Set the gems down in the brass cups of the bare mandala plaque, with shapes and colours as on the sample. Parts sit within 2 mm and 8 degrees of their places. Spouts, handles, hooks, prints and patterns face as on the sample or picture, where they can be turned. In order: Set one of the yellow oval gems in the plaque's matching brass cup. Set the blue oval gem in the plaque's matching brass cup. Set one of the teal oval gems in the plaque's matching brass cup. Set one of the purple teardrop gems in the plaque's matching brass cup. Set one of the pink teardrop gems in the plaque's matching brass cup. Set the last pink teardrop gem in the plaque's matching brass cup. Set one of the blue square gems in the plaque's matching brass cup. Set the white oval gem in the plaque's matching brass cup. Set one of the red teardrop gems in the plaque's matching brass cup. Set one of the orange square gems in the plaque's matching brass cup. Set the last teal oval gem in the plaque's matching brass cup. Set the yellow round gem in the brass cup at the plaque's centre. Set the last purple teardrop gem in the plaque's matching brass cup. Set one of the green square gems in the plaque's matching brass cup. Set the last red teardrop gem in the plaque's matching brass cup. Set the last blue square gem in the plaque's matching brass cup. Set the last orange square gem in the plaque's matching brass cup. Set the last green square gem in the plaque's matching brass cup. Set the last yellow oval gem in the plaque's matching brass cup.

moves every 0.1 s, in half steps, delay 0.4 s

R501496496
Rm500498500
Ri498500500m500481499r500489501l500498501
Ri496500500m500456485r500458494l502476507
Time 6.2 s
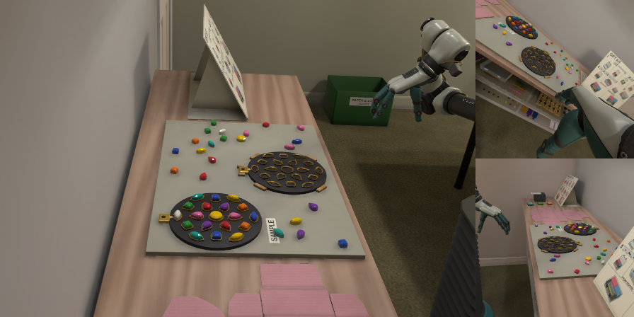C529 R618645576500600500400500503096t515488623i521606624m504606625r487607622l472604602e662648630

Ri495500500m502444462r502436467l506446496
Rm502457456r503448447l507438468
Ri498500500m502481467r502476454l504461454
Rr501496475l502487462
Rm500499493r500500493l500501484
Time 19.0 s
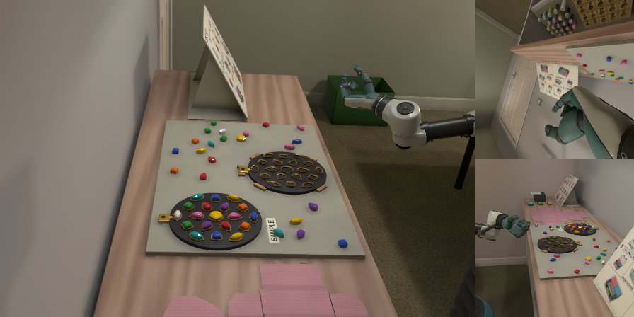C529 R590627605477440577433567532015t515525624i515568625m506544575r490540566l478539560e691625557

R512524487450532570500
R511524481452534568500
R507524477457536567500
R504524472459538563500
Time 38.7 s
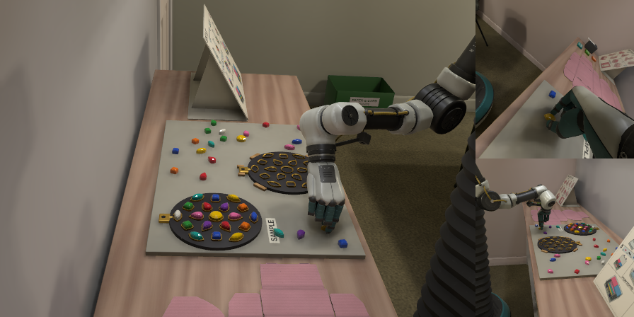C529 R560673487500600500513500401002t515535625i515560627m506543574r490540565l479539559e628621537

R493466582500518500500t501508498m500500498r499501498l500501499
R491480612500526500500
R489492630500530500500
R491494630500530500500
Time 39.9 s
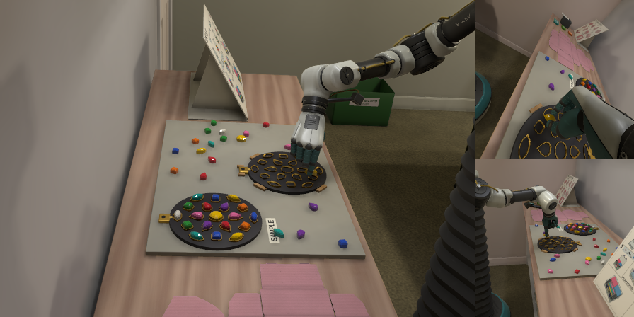C529 R556665537500600500474500403002t515535625i515559626m507544569r490541560l479540555e631603589

R495510550500512500500
R499512524
R501510508
R502504500
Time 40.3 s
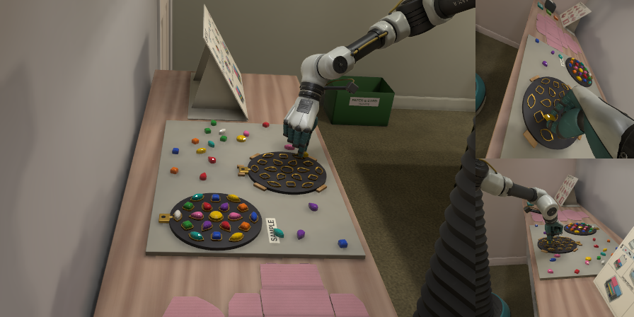C529 R553666560500600500457500410002t515535625i515559626m507544569r490541560l479540555e629582606

R500500498
hold
hold
hold
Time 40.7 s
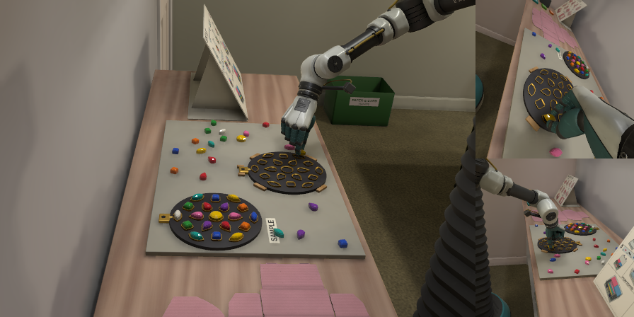C529 R553668565500600500454500411002t515535625i515559626m507544569r490541560l479540555e628579607

hold
hold
R501498496
hold
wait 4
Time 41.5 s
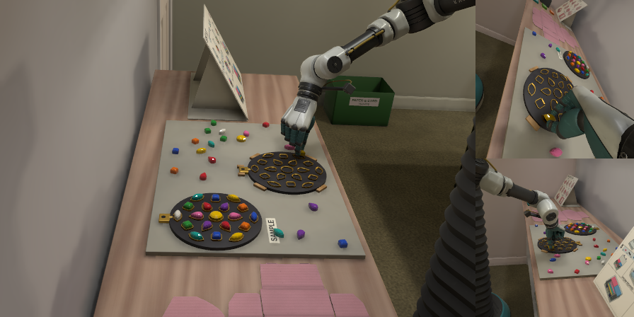C529 R553669565500600500454500411002t515535625i515559626m507544569r490541560l479540555e628580607

hold
R498500500500508500500
R498504500500514500500
R500508500500512500500
R500508498
R500506498
R500502498
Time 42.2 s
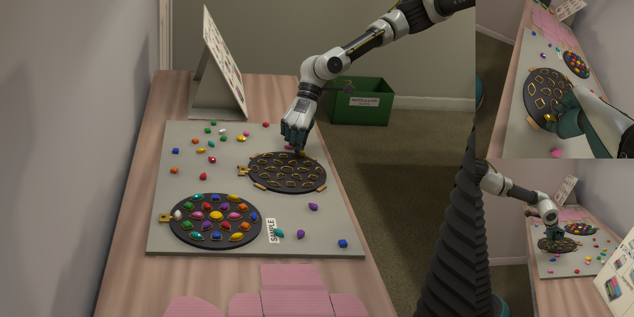C529 R553669565500600500453500412002t515535625i515559626m507544569r490541560l479540555e629581607

hold
hold
Rt501504499i501496499
Rt500499500i500499500
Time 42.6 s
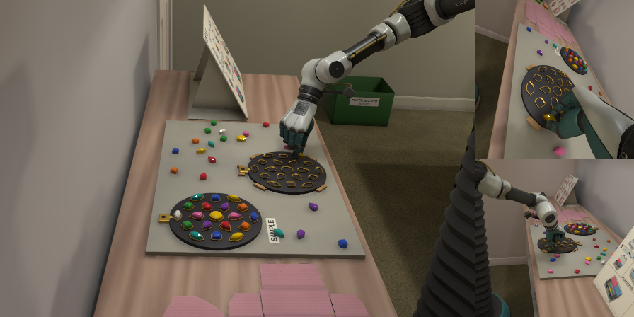C529 R552671565500600500448500415002t515535625i515559626m507544569r490541560l479540555e630583606

Rt500498500i500502500
Rt500496500i499504500
Rt500493499i499508499m500500501r500500501l500500501
Rm500500502r500499503l500499502
Rt500497500i499506499m500499503l500499503
R501498496t500501500m500499503r500499503
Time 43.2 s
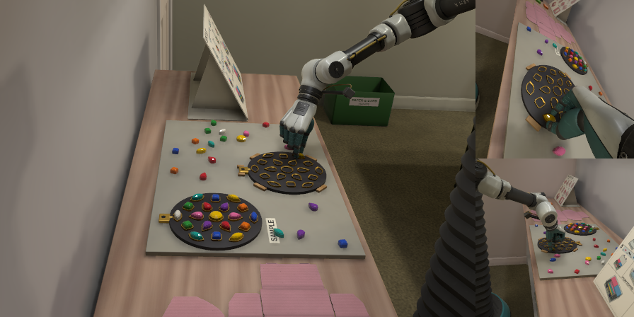C529 R552671565500600500448500415004t515533625i515560627m507544569r490541560l479540555e630583606

R501492496m500500502r500500502
R501484496m500500502r500500502l501500502
R499476504502496500500i500499500r500500502
R500474514502488500500i500498500m500500502
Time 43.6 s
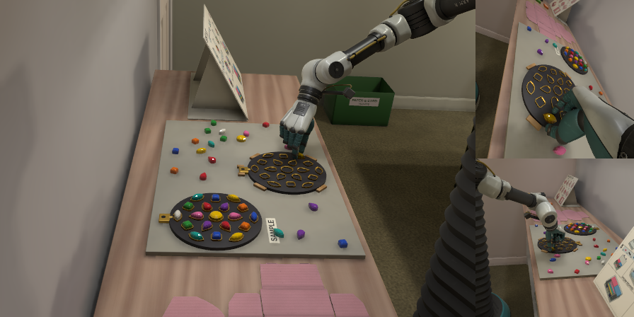C529 R553671566500600500448500415013t515527624i515566625m507543571r490540563l478539557e630583606

R502476533500476500500t500498500i500499500
R501480551500462500500
R499484564500450500500
R500488575500440500500
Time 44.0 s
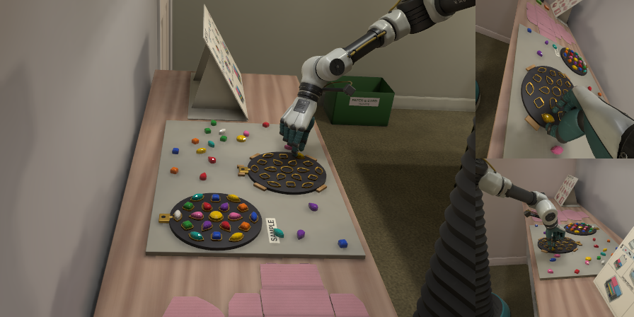C529 R552668566500600501450501414011t515529624i515567625m507543573r490540566l479539559e629580607

R502492573500440500500
R504494563500446500500
R505496549500460500500
R504496533500472498500
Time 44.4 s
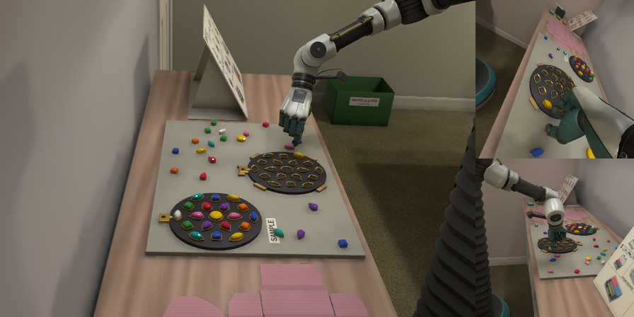C529 R552665577500600501475501403013t515527624i515567625m507543574r490540566l479539560e624575608

R504496519502484498500
R503496506502492500500
R504496503502496500500
hold
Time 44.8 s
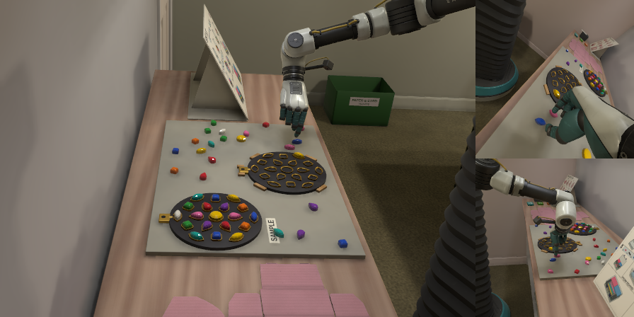C529 R553665589499600500507500400013t515527624i515567625m507543574r490540566l479539560e619582601

hold
hold
R509510493500498500500
R513526490
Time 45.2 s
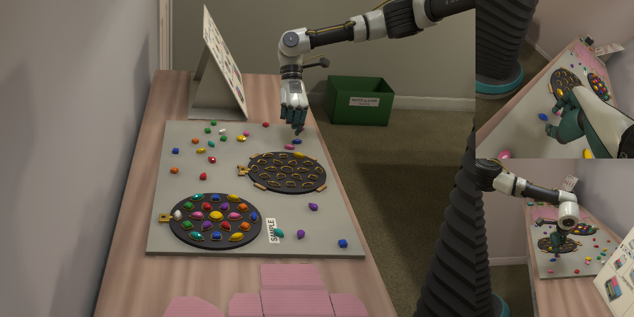C529 R553665591500600500513500401013t515527624i515567625m507543574r490540566l479539560e617583599

R514534488500498500500
R509532491500498500500
R507522495
R504510497t500505500i500496500
R502502498
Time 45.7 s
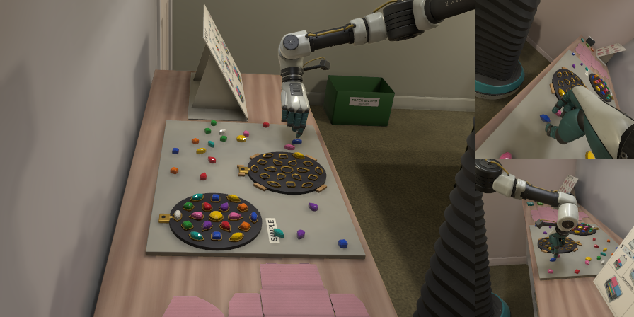C529 R554668590500600500514500401013t515527624i515567625m507543574r490540566l479539560e617585597

Rt500505500i500496500
Rt500506500i501495500
Rt500506499
Rt500507499i501496500
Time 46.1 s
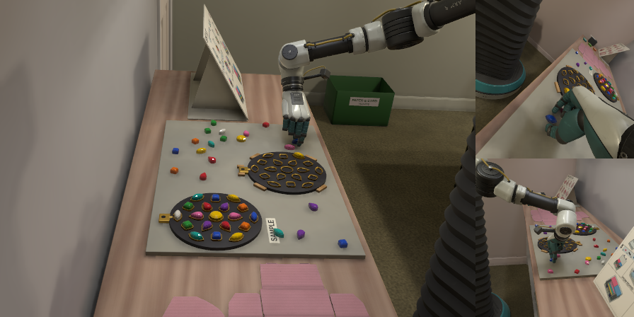C529 R555673590500600500515500401012t515527624i515566625m507543574r490540566l479539560e616589594

Rt500508499i500496500
Ri500496500
Rt500508499i500495500
Rt500506498i500498499
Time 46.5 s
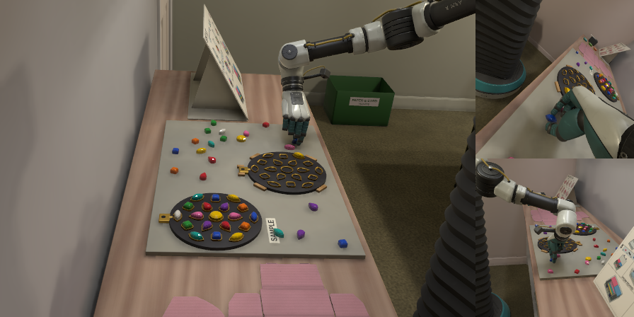C529 R555673590500600500515500401007t515530625i516561625m507543574r490540566l479539560e616589593

R503498494t500509497i501496498m500500498r500501498l500500498
R503490494m500500497r500500497
R501480494500502500500t500509498i501494499l500500497
R498466486502514500500m500500497r500500497
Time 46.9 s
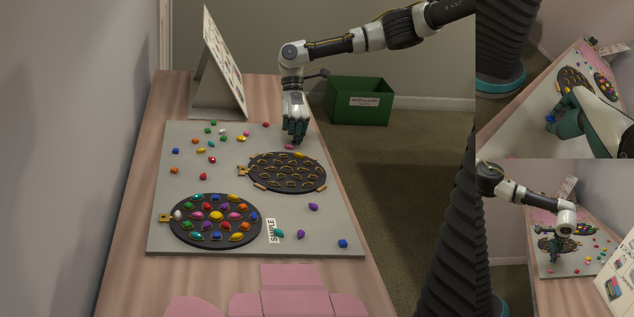C529 R555673590500600500515500401004t515531626i516558626m507543574r490540566l479539560e616589594

R498460469500528500500t501506499m500500497l501501498
R497464445500548502500
R496474427500566502500m500501498r500501498l500501498
R499484421500574500500
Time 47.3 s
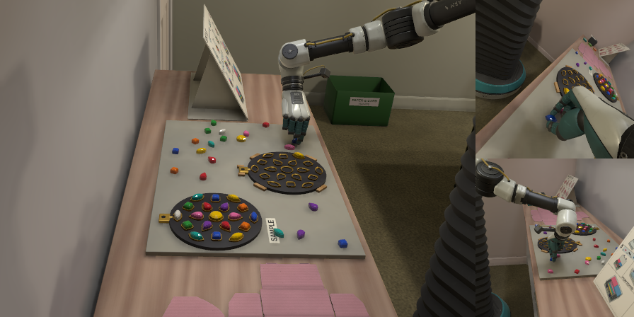C529 R554672589500600500515500401002t515534624i516559626m507543572r490540564l479539558e616588595

R500492427498570500500
R502496440498560502500
R505498450500550502500
R508496459500542502500
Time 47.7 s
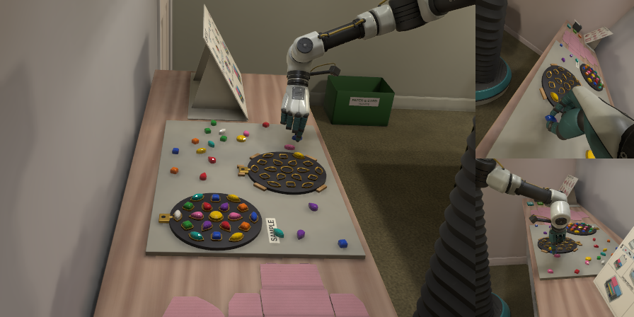C529 R553666581500600501486501401002t515533625i516558626m507544569r490540561l479540555e623577606

R507496463498538500500
R509496465498536500500
R509496465500536500500
R513496463500542502500
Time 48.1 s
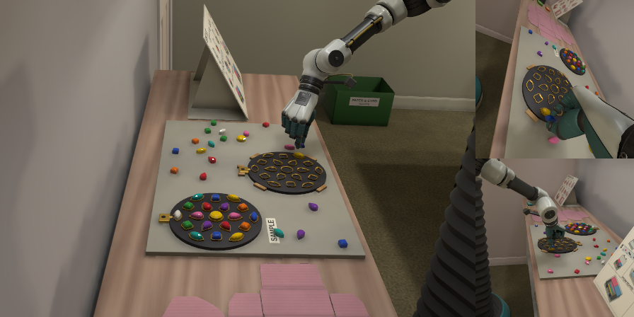C529 R554665569500600501447501415003t515533625i516558626m507544568r490541560l478540554e626569611

R516498460500546502500
R522498455500556500500
R527498449502566500500
R531500450502568502500
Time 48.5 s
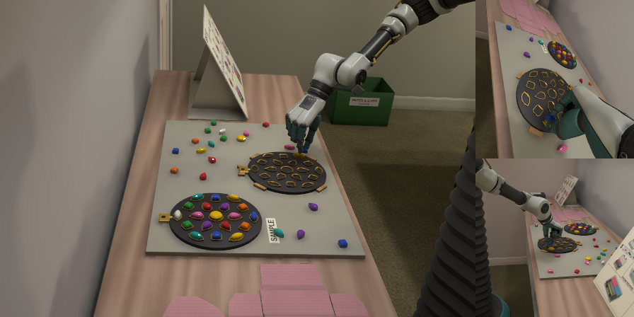C529 R555665562501600500428501431003t515533625i516558626m507544568r490541560l478540554e633576611

R530502456502560502500
R522506469500544500500
R515512482500526500500
R505512491500512500500
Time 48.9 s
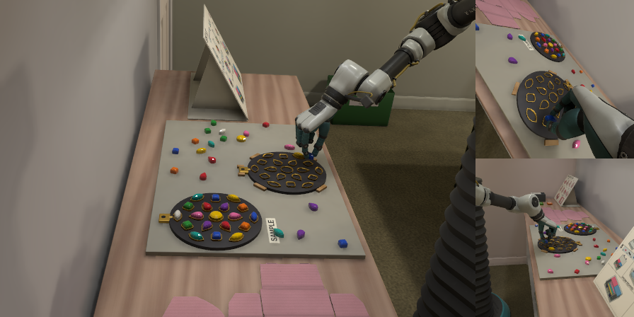C529 R559666554501600500407501462003t515533625i516558626m507544568r490541560l478540554e646593604

R503508496
R500502498
R500500498502500500500
hold
